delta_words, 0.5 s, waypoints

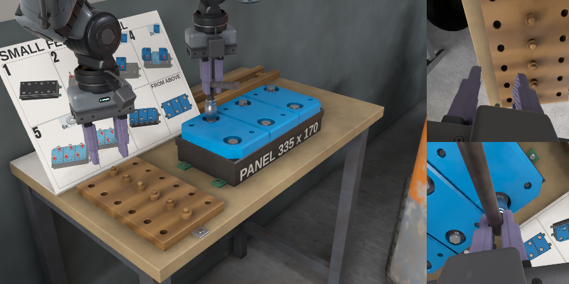R -9 369 908, 0 100 0, -96 0 -27, 13. L -187 399 692, 0 100 0, 89 0 46, 40. Base. Camera 511, -1 48 88, 100 1 0

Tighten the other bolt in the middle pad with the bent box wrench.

R right 77 up 12 away 68 tipnear 1 cw 13 tipleft 8 close 13 L right 1 tipaway 0 B500500500
